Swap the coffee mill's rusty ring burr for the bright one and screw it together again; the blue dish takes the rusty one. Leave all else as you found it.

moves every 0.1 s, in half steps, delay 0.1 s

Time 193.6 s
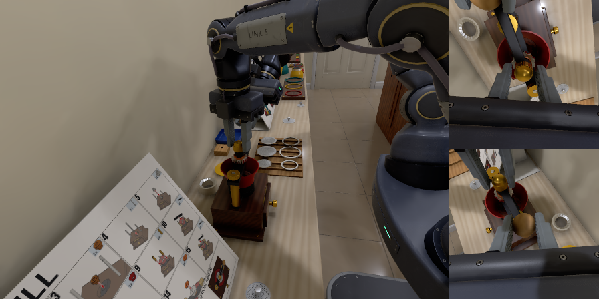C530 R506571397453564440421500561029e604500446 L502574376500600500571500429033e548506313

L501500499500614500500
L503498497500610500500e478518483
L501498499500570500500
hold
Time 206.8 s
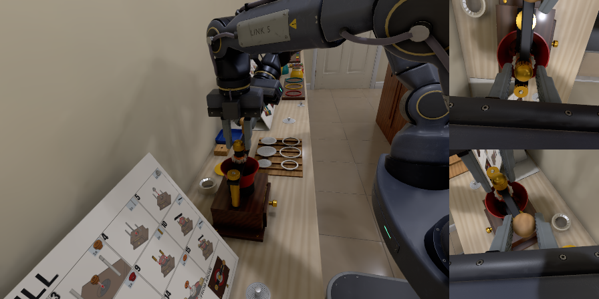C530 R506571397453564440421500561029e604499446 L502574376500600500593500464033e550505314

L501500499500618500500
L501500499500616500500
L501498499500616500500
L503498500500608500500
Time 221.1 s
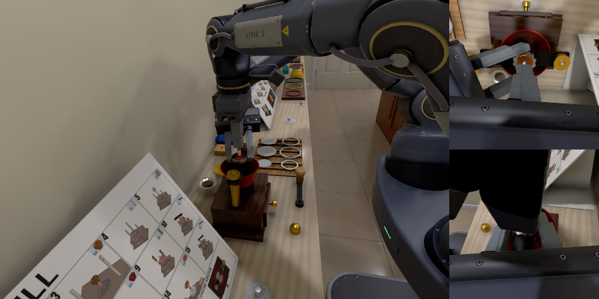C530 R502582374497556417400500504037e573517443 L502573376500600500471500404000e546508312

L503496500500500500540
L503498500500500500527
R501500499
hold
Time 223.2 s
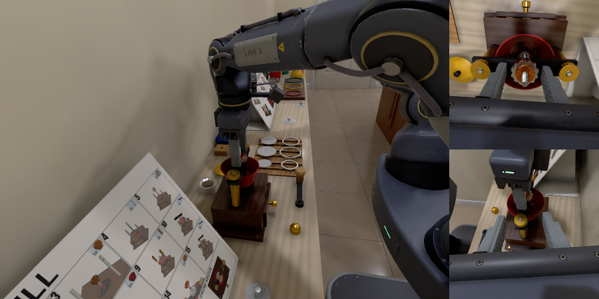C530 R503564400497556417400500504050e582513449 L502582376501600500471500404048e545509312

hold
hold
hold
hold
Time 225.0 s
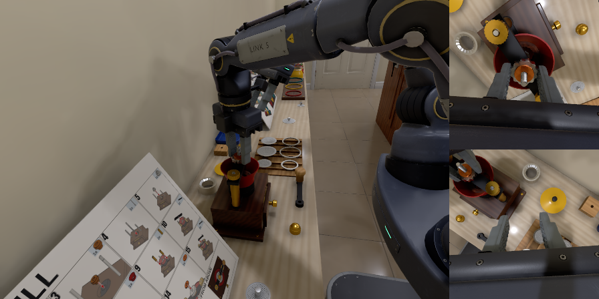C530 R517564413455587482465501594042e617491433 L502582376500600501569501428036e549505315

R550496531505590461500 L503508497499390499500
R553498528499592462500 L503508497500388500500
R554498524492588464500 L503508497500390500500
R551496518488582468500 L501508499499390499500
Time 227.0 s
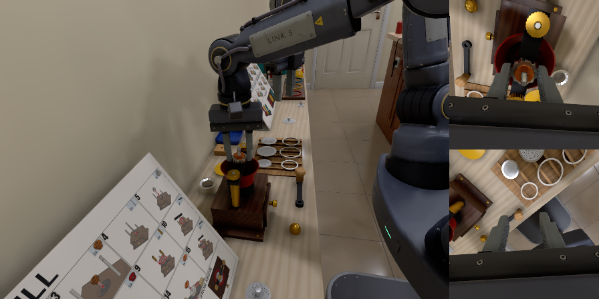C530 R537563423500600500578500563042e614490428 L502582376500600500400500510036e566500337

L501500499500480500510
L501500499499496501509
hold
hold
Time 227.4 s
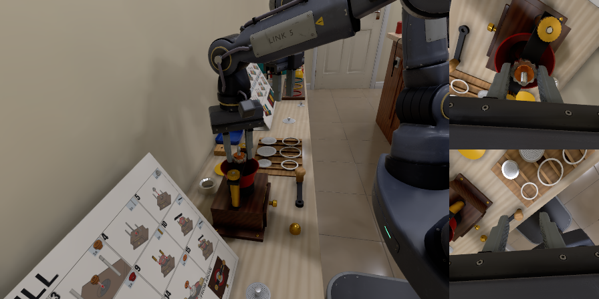C530 R537563423500600500578500563042e614490428 L502582376500600500401500485041e567500339

L503498497
hold
L501498499500518500500
L501498499500560500500
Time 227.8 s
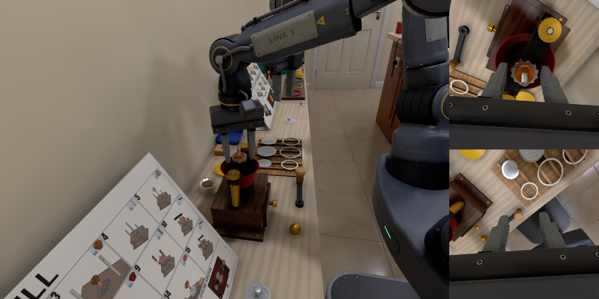C530 R537563423500600500578500563042e614490428 L502582376500600499401500485045e568500339

L501498499501598499500
L501498499501612499500
L501500499500618500500
L501500499501616501500
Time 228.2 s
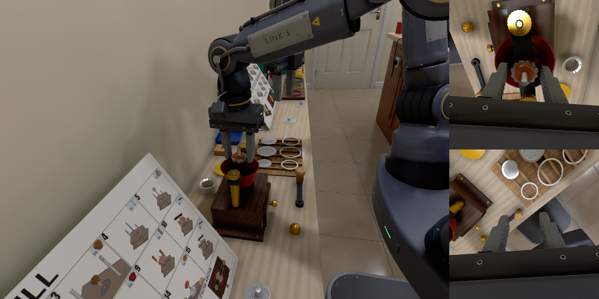C530 R537563422500600500578500563042e614490428 L502582376500600500414501552045e565500335

L501498499500616500500
L501498499500614500500
L501500499500614500500
L501500499500614500500
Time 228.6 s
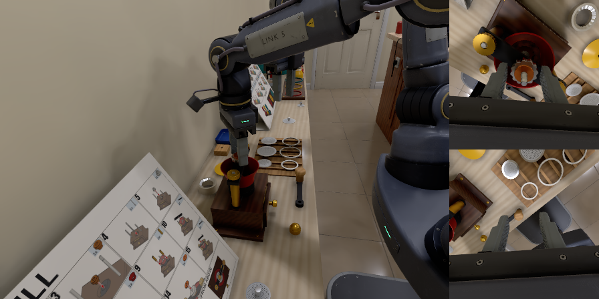C530 R537563423500600500578500563042e614490428 L502582376500600500472500596045e561500329

L501498499500616500500
L501498499500618500500
L503498497500616500500
L504500498500618500500
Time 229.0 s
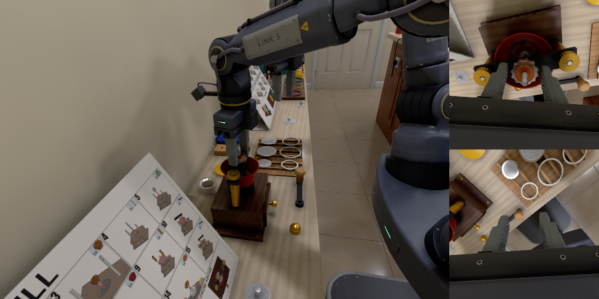C530 R537563422500600500578500563042e614490428 L502582376500600500560500580045e557501324

L503500500500616500500
L501500499500616500500
L501498499500616500500
L501498499500616500500
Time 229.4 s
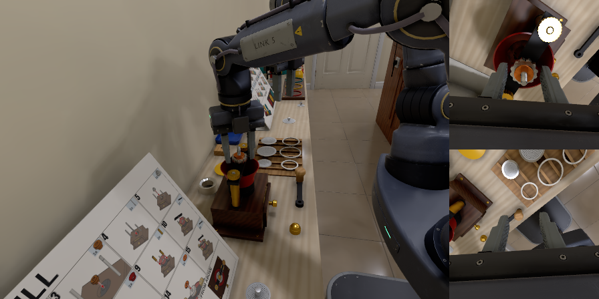C530 R537563423500600500578500563042e614490428 L502582376500600500600500509045e553502319

L501498499500618500500
L501500499500616500500
L503500500500616500500
L503498500500616500500
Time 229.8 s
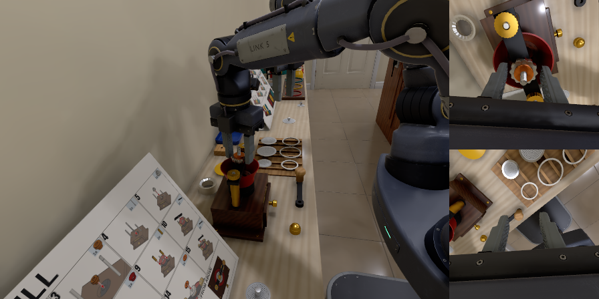C530 R537563422500600500578500563042e614490428 L502582376500600500573500432045e550505316

L501498499500614500500
L501498499500618500500
L501500499500598500482
L503500500500556500500
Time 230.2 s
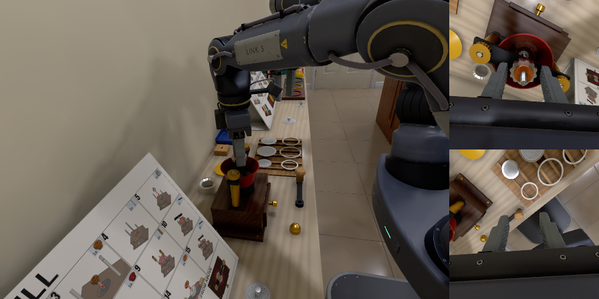C530 R537563422500600500578500563042e614490428 L502582376500600500499500400045e546508312

L503500500501518501500
hold
hold
L501498499
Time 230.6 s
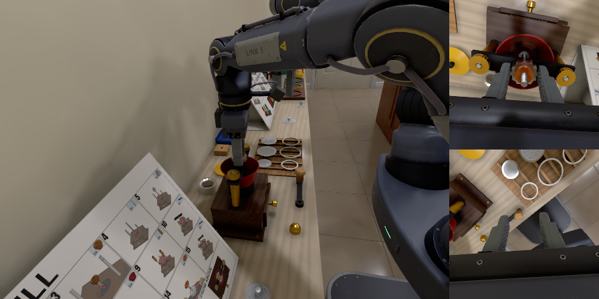C530 R537563422500600500578500563042e614490428 L502582376500600500484500401037e545509311

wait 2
L501502499
L501506499500492500500
L501506499500454500500
L501506499500410500500
L501506499500386500500
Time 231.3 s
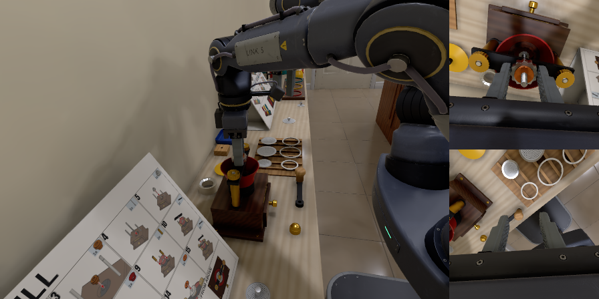C530 R537563422500600500578500563042e614490428 L502582376500600500496500400037e545508312

L501506499500384500500
L501506499500384500500
L501506499500382500500
L501506499500380500500
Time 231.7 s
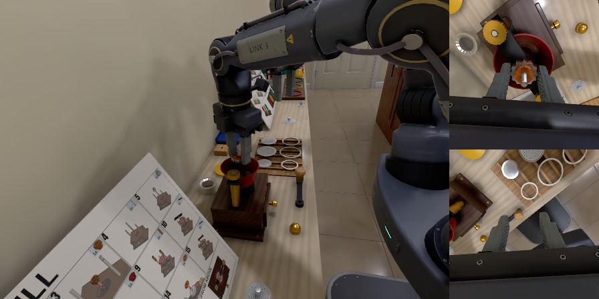C530 R537563422500600500578500563042e614490428 L502582376500600500570500428037e549505315

L501506499500382500500
L501506499500382500500
L501506499500382500500
L501506499500382500500
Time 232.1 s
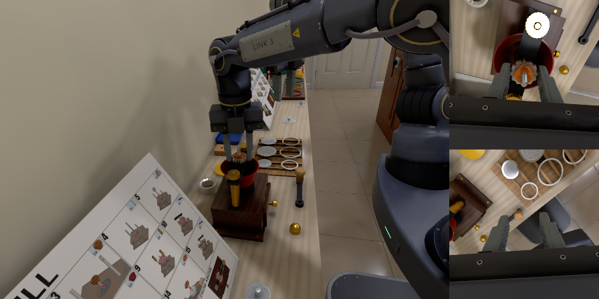C530 R537563422500600500578500563042e614490428 L502582376500600500600500494037e553503319

L503506497500380500500
L503506497500382500500
L503506497499382499500
L503506497499382499500
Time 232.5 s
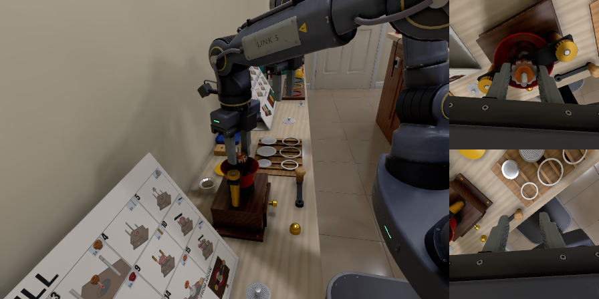C530 R537563423500600500578500563042e614490428 L502582376500600501564500577037e556501323

L503506497499380499500
L503506497500382500500
L503506497500380500500
L503506497499382499500
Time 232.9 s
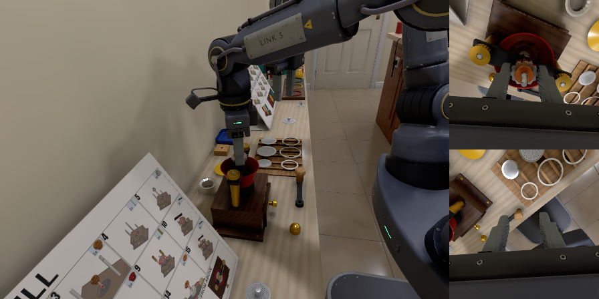C530 R537563423500600500578500563042e614490428 L502582376500600500485500599037e560500328

L503506497499382499500
L504506498500384500500
L504506498500382500500
L504506498499384499500
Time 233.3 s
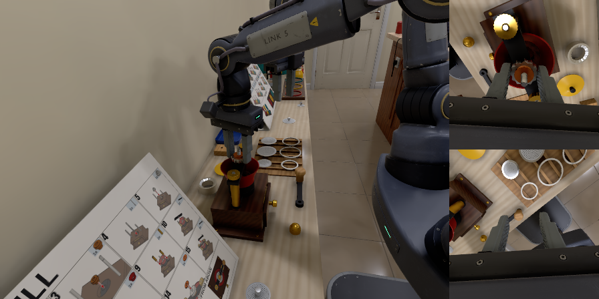C530 R537563423500600500578500563042e614490428 L502582376500600500416500555037e564499333

L501506499499388499500
L501502499500430500500
L503498497500470500510
L503498497500494500508
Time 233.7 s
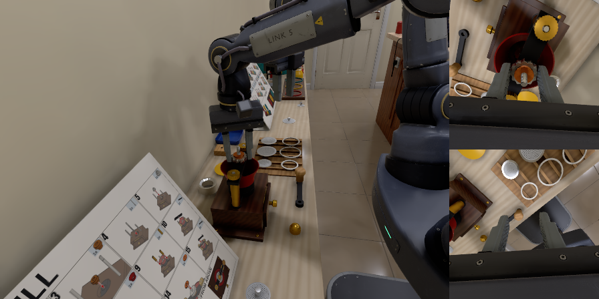C530 R537563423500600500578500563042e614490428 L502582376500600500400500491037e567500338

hold
hold
hold
hold
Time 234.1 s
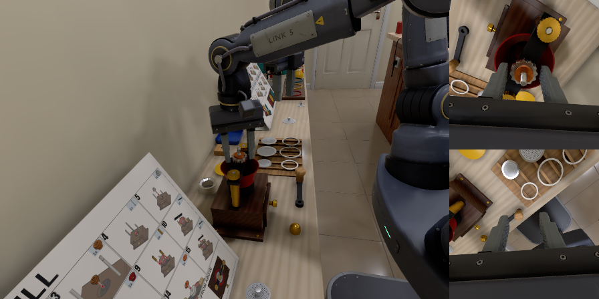C530 R537563423500600500578500563042e614490428 L502581376500600500401500485046e567500338

L503498500500506500500
L503498500500546500500
L501498499500588500500
L500500497500612500500
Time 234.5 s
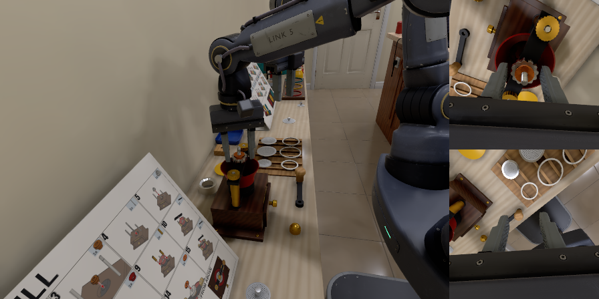C530 R537563423500600500578500563042e614490428 L502581376500600500400500497045e567500338

L501500499500616500500
L501498499501618499500
L501498499501616499500
L501500499500618500500
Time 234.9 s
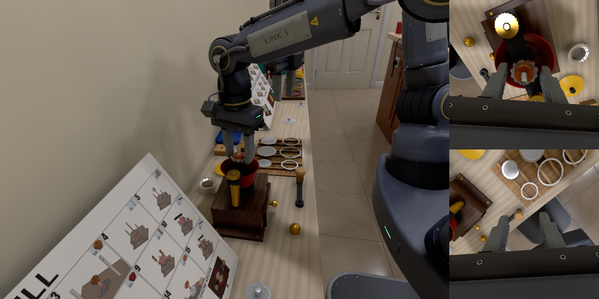C530 R537563423500600500578500563042e614490428 L502581376500600500429500571045e563500332

L501500499500614500500
L501498499500618500500
L501498499500616500500
L504498498500616500500
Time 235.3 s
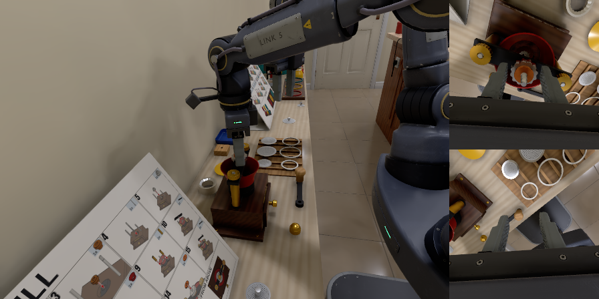C530 R537563423500600500578500563042e614490428 L502581376500600500495500600045e559500326

L504500498500618500500
L501500499500618500500
L501500499500614500500
L501498499500616500500
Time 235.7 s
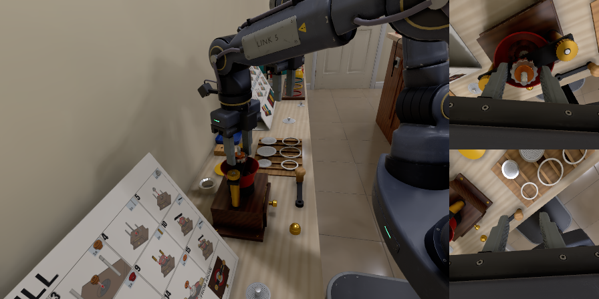C530 R537563422500600500578500563042e614490428 L502581376500600500578500563045e555502322

L501498499500616500500
L501498499500616500500
L503500500500616500500
L503500500500618500500
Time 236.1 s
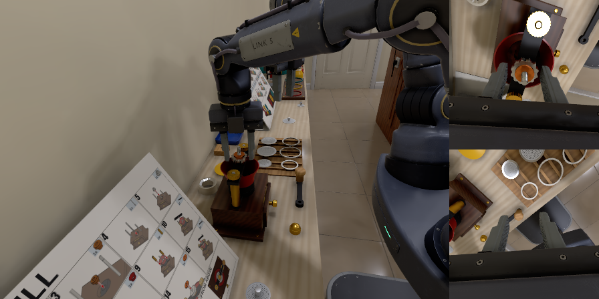C530 R537563422500600500578500563042e614490428 L502581376500600500599500484045e552504318

L503500500500616500500
L501498499500616500500
L501498499500616500500
L501498499500616500500
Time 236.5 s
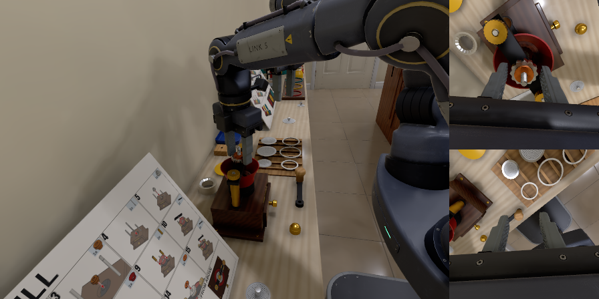C530 R537563422500600500578500563042e614490428 L502582376500600500554500416045e548506314

L501498499500608500500
L501498499500572500500
L503500500500530500500
hold
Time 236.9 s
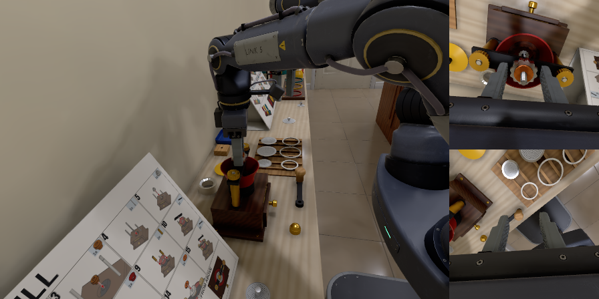C530 R537563422500600500578500563042e614490428 L502581376500600500487500401045e545509311

L503498500500500500482
L501498499
hold
hold
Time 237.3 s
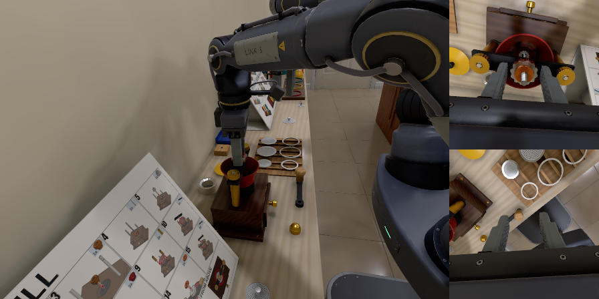C530 R537563422500600500578500563042e614490428 L502581376500600500484500401045e545509311

hold
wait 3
L501502499
L501506499500492500500
L501508499500454500500
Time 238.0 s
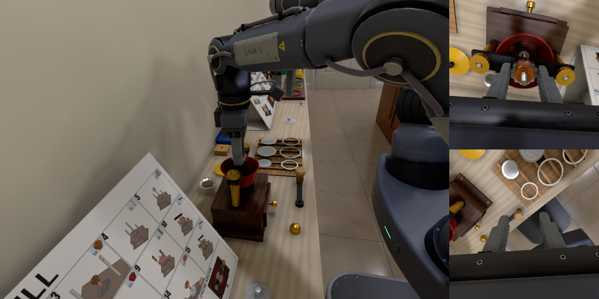C530 R537563422500600500578500563042e614490428 L502581376500600500485500401036e545509311

L501508499500410500500
L501508499500386500500
L501508499500384500500
L501508499500382500500
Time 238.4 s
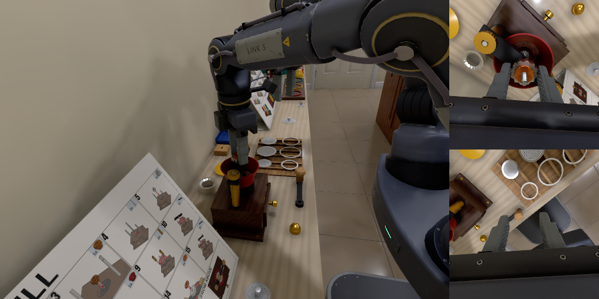C530 R537563422500600500578500563042e614490428 L502581376500600500535500406036e547507313

L501506499500380500500
L501506499500382500500
L501506499500382500500
L501506499500384500500
